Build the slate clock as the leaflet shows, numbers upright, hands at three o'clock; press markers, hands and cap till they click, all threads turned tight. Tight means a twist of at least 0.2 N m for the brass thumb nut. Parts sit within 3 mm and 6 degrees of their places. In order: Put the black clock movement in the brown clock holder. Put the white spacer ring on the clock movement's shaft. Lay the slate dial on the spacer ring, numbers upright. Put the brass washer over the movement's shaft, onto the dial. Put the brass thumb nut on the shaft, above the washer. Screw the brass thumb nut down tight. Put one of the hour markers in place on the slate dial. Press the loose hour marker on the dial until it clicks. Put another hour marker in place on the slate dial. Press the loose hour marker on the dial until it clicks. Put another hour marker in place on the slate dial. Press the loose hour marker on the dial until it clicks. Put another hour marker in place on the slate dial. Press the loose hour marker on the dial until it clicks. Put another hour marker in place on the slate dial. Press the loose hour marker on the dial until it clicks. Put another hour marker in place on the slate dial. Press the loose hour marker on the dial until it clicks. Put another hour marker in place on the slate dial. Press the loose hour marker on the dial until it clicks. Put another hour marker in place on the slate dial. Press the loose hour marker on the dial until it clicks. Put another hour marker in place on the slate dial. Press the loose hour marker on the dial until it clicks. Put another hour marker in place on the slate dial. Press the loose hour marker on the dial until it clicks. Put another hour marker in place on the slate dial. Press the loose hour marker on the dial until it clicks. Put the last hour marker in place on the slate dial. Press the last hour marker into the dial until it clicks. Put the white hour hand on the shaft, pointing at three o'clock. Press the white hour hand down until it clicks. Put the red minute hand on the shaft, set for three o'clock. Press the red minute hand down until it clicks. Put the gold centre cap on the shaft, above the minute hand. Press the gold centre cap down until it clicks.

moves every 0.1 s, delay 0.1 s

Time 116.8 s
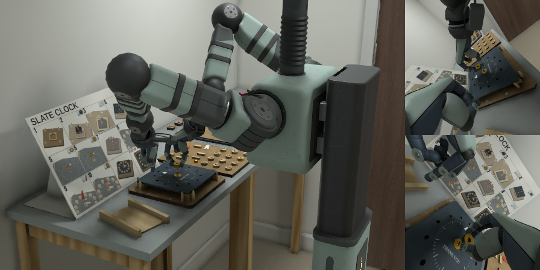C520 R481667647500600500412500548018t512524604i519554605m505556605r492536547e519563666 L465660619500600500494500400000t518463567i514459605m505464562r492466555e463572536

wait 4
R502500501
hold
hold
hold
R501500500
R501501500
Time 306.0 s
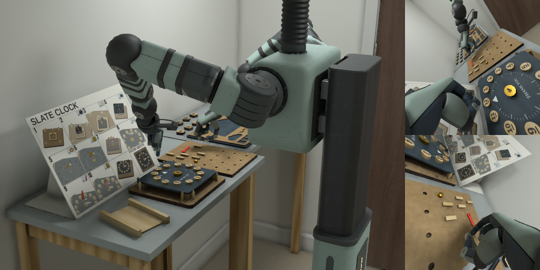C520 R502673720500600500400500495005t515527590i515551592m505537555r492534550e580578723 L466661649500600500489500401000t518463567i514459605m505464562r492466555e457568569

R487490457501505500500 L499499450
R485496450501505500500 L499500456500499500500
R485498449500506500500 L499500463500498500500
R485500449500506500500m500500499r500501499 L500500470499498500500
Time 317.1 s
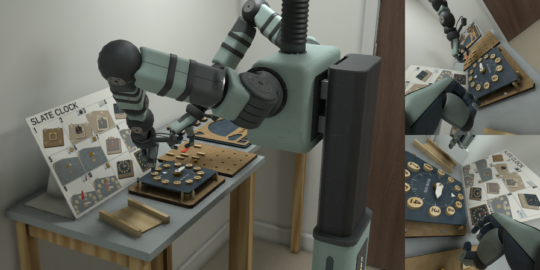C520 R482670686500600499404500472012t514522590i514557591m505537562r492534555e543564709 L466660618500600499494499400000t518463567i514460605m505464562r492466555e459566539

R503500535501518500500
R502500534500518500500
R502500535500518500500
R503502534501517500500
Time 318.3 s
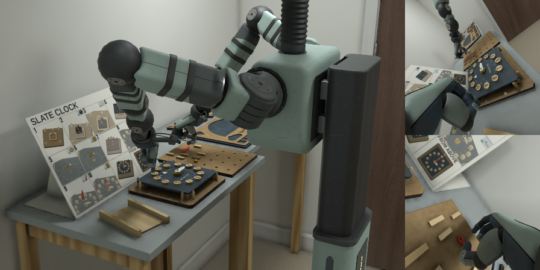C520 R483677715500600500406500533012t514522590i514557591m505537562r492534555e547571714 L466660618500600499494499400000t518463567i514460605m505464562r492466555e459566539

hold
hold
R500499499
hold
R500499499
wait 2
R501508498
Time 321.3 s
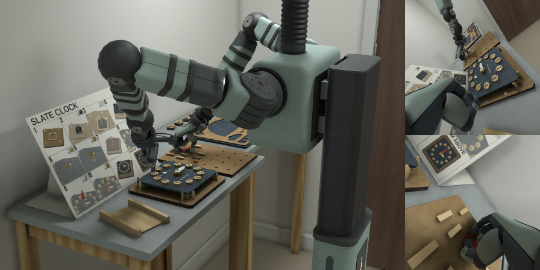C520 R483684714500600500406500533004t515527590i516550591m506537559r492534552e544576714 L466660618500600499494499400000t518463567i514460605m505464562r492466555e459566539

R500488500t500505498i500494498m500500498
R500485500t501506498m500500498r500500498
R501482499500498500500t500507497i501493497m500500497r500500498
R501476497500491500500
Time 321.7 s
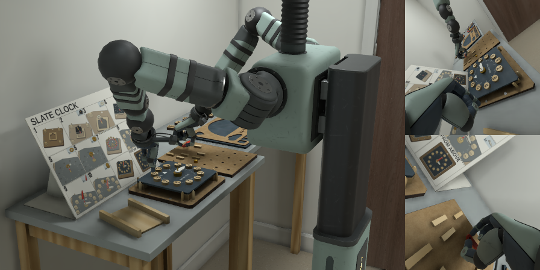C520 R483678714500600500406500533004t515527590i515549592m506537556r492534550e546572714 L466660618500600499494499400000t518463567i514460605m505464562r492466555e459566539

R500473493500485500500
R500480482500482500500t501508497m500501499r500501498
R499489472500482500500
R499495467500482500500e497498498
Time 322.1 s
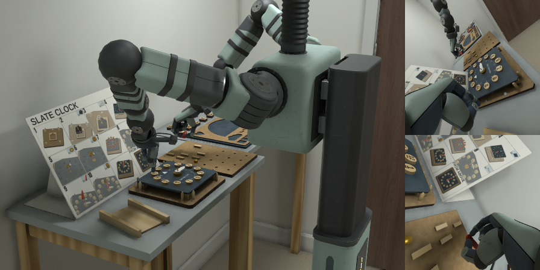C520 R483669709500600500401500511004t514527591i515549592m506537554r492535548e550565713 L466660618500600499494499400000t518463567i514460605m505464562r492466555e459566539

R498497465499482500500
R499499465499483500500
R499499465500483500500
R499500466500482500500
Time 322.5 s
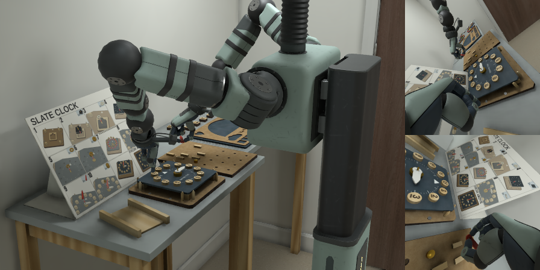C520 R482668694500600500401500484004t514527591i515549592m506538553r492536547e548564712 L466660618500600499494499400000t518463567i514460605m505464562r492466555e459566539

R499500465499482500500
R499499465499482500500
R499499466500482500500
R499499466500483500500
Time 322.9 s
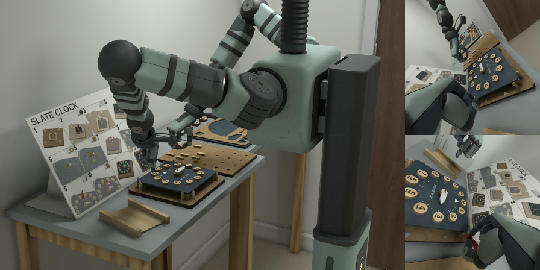C520 R481668679500600500409500458004t514527591i515549592m506538553r492536547e542563708 L466660618500600499494499400000t518463567i514460605m505464562r492466555e459566539

R498499465500483501500
R499499465500482501500
R499500465499482500500
R499500466499482500500
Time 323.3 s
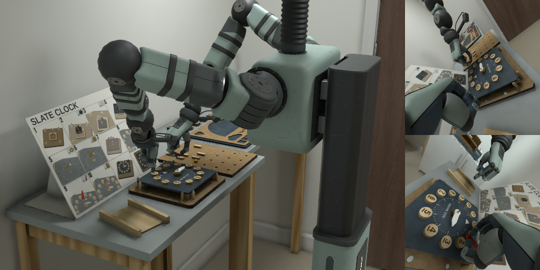C520 R481668663500600500424500435004t514527591i515549592m506538553r492536547e534563703 L466660618500600499494499400000t518463567i514460605m505464562r492466555e459566539

R499499468500483500500
R500501474500483500500
R500502481500483500500
R500503489500488500500
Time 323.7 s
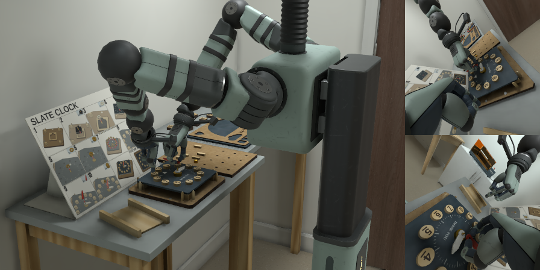C520 R480669650500600500444500417004t514527591i515549592m506538553r492536547e527563696 L466660618500600499494499400000t518463567i514460605m505464562r492466555e459566539

R501504495499493500500
hold
R502501500
hold
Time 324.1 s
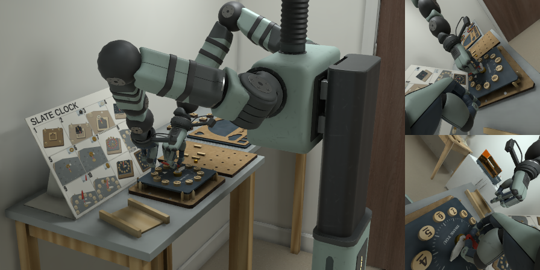C520 R480670648500600499452499412004t514527591i515549592m506538553r492536547e524565694 L466660618500600499494499400000t518463567i514460605m505464562r492466555e459566539

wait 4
R501499501
hold
hold
hold
R502500500501501500500
R502501499502502499500
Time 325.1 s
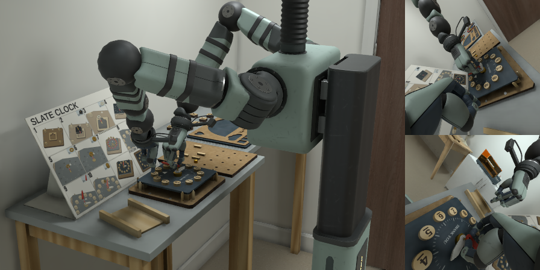C520 R480670649500600499452500412004t514527591i515549592m506538553r492536547e524565694 L466660618500600499494499400000t518463567i514460605m505464562r492466555e459566539

R502502499
R502503499
R502503500
R501503500
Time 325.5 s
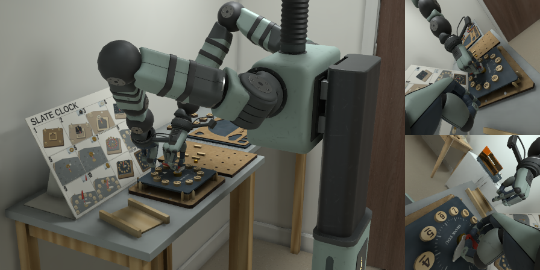C520 R480671648501600501451501413004t514527591i515549592m506538553r492536547e524565693 L466660618500600499494499400000t518463567i514460605m505464562r492466555e459566539

R501503500
R501502501
R501501501
hold
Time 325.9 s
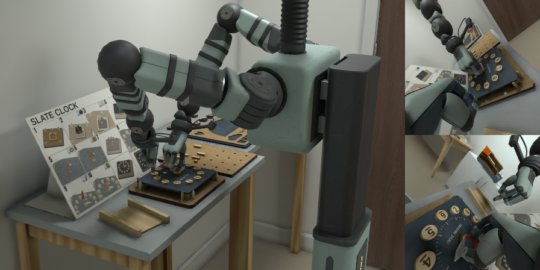C520 R480672648501600501451501413004t514527591i515550592m506538553r492536547e523566693 L466660618500600499494499400000t518463567i514460605m505464562r492466555e459566539

hold
Rt501505498i501494497m500500499r500501500
Rt500502499i500498499m500500499r500501500
Rt500499500i500501500m500500501r500499500
Rm500500501r500499500
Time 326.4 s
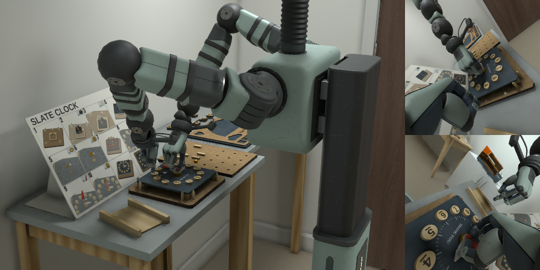C520 R480673648501600501451501413004t515527591i515550592m506538553r492536547e523567693 L466660618500600499494499400000t518463567i514460605m505464562r492466555e459566539

Rt500498500i500501500
Rt500498500i500501500
Rt500496500i500504500
Rt499494501i499507500m500499502r500499502
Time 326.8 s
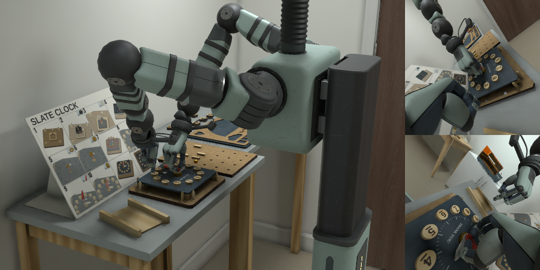C520 R480673649501600501451501413006t515526591i515551592m506538554r492535547e523567693 L466660618500600499494499400000t518463567i514460605m505464562r492466555e459566539

Rt499496500i499506499m500499505r500499504
Rt500498500m500499506r500499506
Rm500500505
R503497500500500501500m500500504r500500504
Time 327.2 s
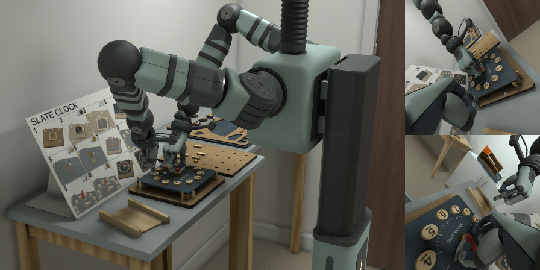C520 R480673649501600501451501413013t514521591i514557591m506536558r492534551e523567693 L466660618500600499494499400000t518463567i514460605m505464562r492466555e459566539

R504494500500504501500t500502499i500498500r500500503e506498506
R503495500500522501500t500505499i500495500
R501498500500542501500t500505500
R501499500501551500500i500495500
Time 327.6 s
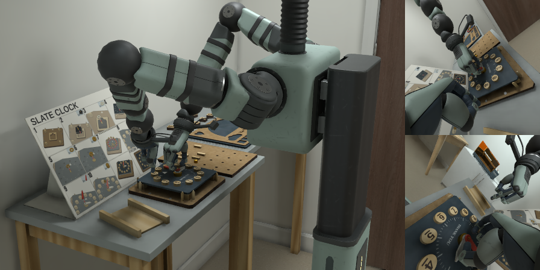C520 R481671649500600501439501421011t514522590i514556591m506536562r492534555e525566695 L466660618500600499494499400000t518463567i514460605m505464562r492466555e459566539

R501499500501551500500i500495500e490499488
R501499500501545500500t500501500i500495500e487507488
R501500500501539501500t500502500i500496500
R500500500501535501500t500503500
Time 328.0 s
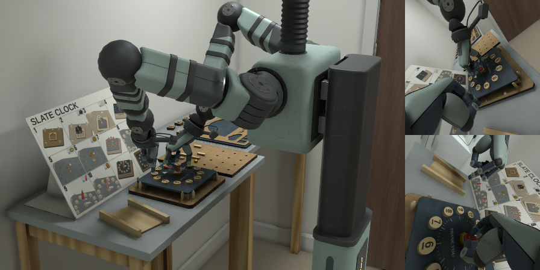C520 R481671649501600500401501483004t514526591i515550592m506536562r492534555e522566692 L466660618500600499494499400000t518463567i514460605m505464562r492466555e459566539

R500499499501535500500t500503500i500499500
R500498499501536500500t500504500e477507455
R501498500501534501500t500501499i500498499e482512465
R501499502501521501500t501503498i501495498m500500498r500500498
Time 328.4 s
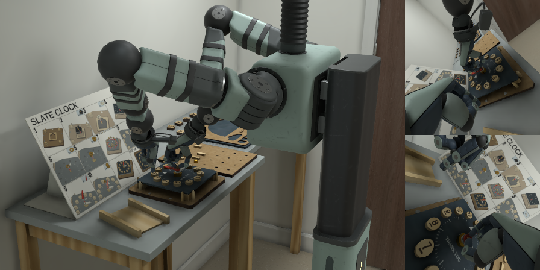C520 R481671648501600499407501536000t514529591i515548592m506536562r492534555e512567674 L466660618500600499494499400000t518463567i514460605m505464562r492466555e459566539

R502500503t500499500i500499500m500500501r500499500
Rt500502499i500499499m499500500r500500499
Rt500501501i500503501m500500501r500500501
Ri500502501
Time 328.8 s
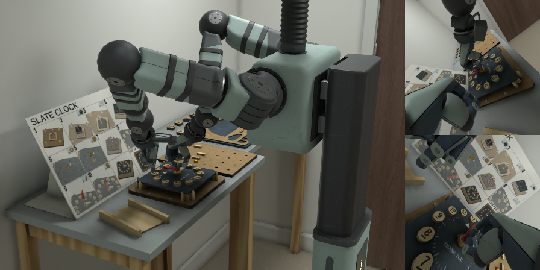C520 R481671649500600500415500552000t515531590i516546591m505536562r492533555e510568669 L466660618500600499494499400000t518463567i514460605m505464562r492466555e459566540

Rt500500501
hold
hold
R502495500
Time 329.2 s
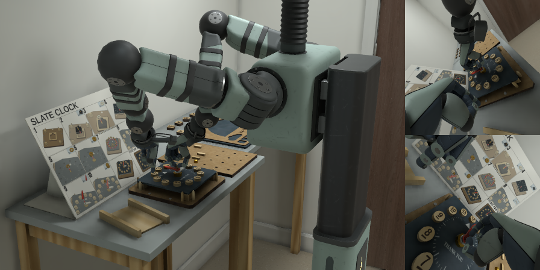C520 R481671649500600500415500552000t515532591i516547592m506536562r492534555e510568669 L466660618500600500494500400000t518463567i514460605m505464562r492466555e459566539

R502489501 L502499502
R502483502 L505499511500502500500
R504480507 L508499523500505500500
R510484521 L511500534500506500500
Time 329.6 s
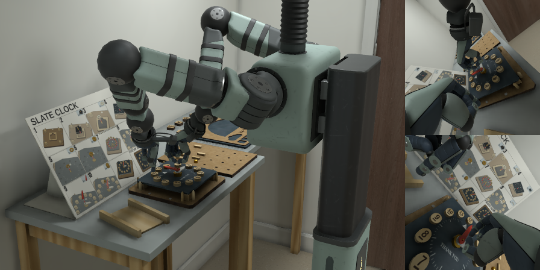C520 R481667649500600500415500552000t515532591i516547592m506536562r492534555e511565670 L466660620500600500493500400000t518463567i514460605m505464562r492466555e459566542

R515490534 L514500541500506500500e495504540
R519495542 L515499546500506500500
R520498544e530500549 L516499548501505500500
R520499543 L517501548501505500500
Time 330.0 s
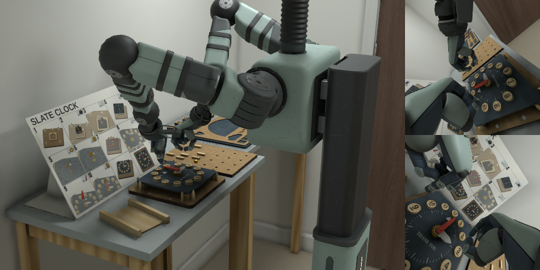C520 R486662662500600500415500552000t515532591i516547592m506536562r492534555e519559682 L471660637500600499483499401000t518463567i514460605m505464562r492466555e457567559

R519500539 L515505545500506501500
R515500531 L511512532500506501500
R511500523 L507518519501505500500
R506499512 L503519507501505500500
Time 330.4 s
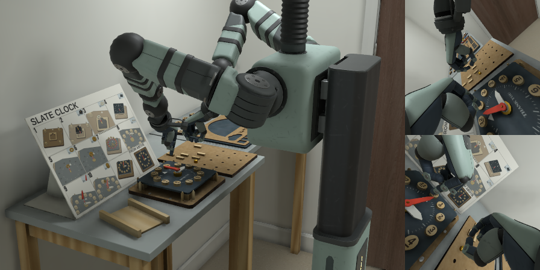C520 R493662680500600500415500552000t515532591i516547592m506536562r492534555e534560701 L477663656500600499475499403000t518463567i514460605m505464562r492466555e459570578

L500516500501505500500
L500513498501504500500
L500511498
L501508498500500500500
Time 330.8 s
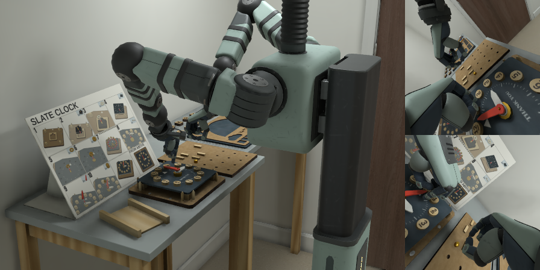C520 R495662683500600500415500552000t515532591i516547592m506536562r492534555e539561705 L477670658500600500468500405000t518463567i514460605m505464562r492466555e459576582

L501502498
L499499497
L497499496
hold
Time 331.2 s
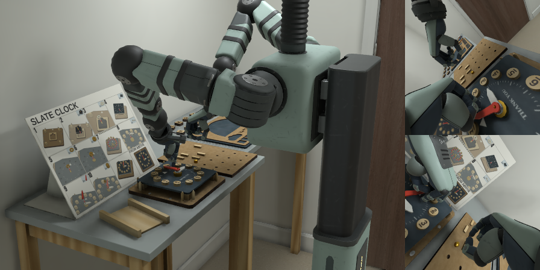C520 R495662683500600500415500552000t515532591i516547592m506536562r492534555e539561705 L477672657500600500468500405000t518463567i514460605m505464562r492466555e459577582

hold
hold
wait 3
R500499498 L500499498
hold
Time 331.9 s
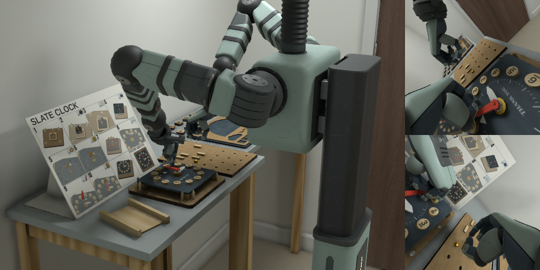C520 R495662683500600500415500552000t515532591i516547592m506536562r492534555e539561705 L477672657500600500468500405000t518463567i514460605m505464562r492466555e458577582

hold
hold
L500499498
L498499497
L497499496
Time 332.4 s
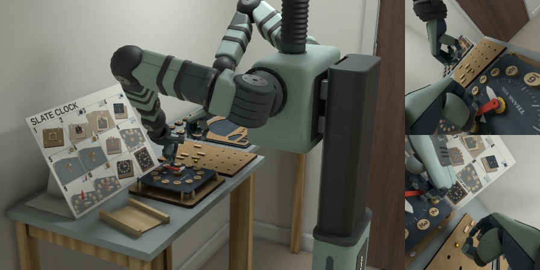C520 R495662683500600500415500552000t515532591i516547592m506536562r492534555e538560704 L476672657500600500468500405000t518463567i514460605m505464562r492466555e458577581

L497500496
L498500497
L499500498
hold
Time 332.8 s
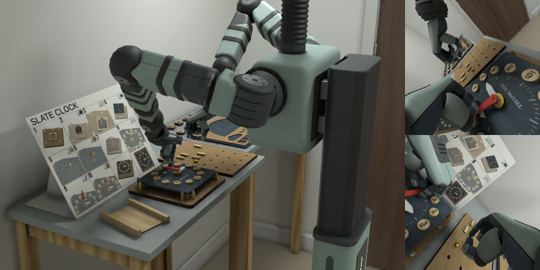C520 R495662683500600500415500552000t515532591i516547592m506536562r492534555e538560704 L475672655500600500468500405000t518463567i514460605m505464562r492466555e458577580

L500499499
L501499500
L502497501500499501500
L502493501500497501500
